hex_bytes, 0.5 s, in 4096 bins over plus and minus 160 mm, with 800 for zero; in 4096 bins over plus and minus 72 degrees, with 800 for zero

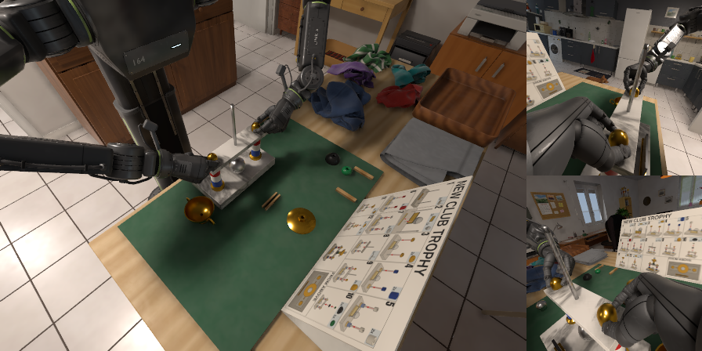R -125 485 420, 30 63 71, 92 0 -39, 8, tips 11 26 103, 12 56 104, 5 37 53, -9 36 47, -19 35 42. L -5 485 553, -76 64 6, 7 0 100, 10, tips 16 -23 104, 13 -55 104, 5 -37 53, -8 -36 47, -18 -35 43. Base. Camera 657, 2 79 61, 100 -3 0

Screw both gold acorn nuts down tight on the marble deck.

7F77F97FB7907ED863FFF7CE8107F28008008008008008008008008008008008007FF8057FB78F7FD861FFF80080080080B80E7EA800800800800800800800800800800800800
